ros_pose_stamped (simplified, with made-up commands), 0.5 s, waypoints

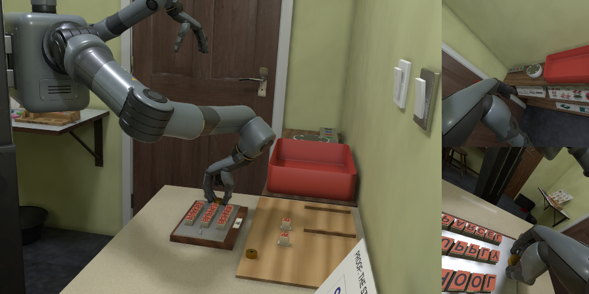R 410 -342 39, 1 -1 -100, -38 92 -1, 24, tips 17 26 123, 25 68 124, 6 67 125, -13 40 67. L 589 148 413, 0 0 -100, -100 0 0, 96, tips 17 13 122, 29 -106 123, 6 -107 125, -18 -107 121. Camera -250 -1318 506, 54 80 -26, 83 -55 5
right_pose: {position: {x: 0.4102, y: -0.3424, z: 0.0389}, orientation: {x: -0.196, y: 0.981, z: -0.004, w: 0.002}}
right_gripper: {position: 0.0244}
right_thumb: {thumb_x: 0.0171, thumb_y: 0.0264, thumb_z: 0.1235}
right_index: {index_x: 0.0254, index_y: 0.0677, index_z: 0.1244}
right_middle: {middle_x: 0.0056, middle_y: 0.0669, middle_z: 0.1247}
right_ring: {ring_x: -0.0131, ring_y: 0.0401, ring_z: 0.0666}
left_pose: {position: {x: 0.5885, y: 0.1479, z: 0.4132}, orientation: {x: 0.707, y: -0.707, z: -0.001, w: 0.001}}
left_gripper: {position: 0.0960}
left_thumb: {thumb_x: 0.0169, thumb_y: 0.0127, thumb_z: 0.1220}
left_index: {index_x: 0.0291, index_y: -0.1060, index_z: 0.1235}
left_middle: {middle_x: 0.0056, middle_y: -0.1069, middle_z: 0.1246}
left_ring: {ring_x: -0.0180, ring_y: -0.1070, ring_z: 0.1210}

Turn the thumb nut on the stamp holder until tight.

right_pose: {position: {x: 0.4095, y: -0.3421, z: 0.0382}, orientation: {x: 0.019, y: 1.000, z: -0.007, w: -0.001}}
right_gripper: {position: 0.0178}
right_thumb: {thumb_x: 0.0170, thumb_y: 0.0299, thumb_z: 0.1228}
right_index: {index_x: 0.0251, index_y: 0.0637, index_z: 0.1246}
right_middle: {middle_x: 0.0056, middle_y: 0.0622, middle_z: 0.1243}
right_ring: {ring_x: -0.0131, ring_y: 0.0401, ring_z: 0.0667}
left_pose: {position: {x: 0.5880, y: 0.1478, z: 0.4136}, orientation: {x: 0.707, y: -0.707, z: 0.000, w: 0.001}}
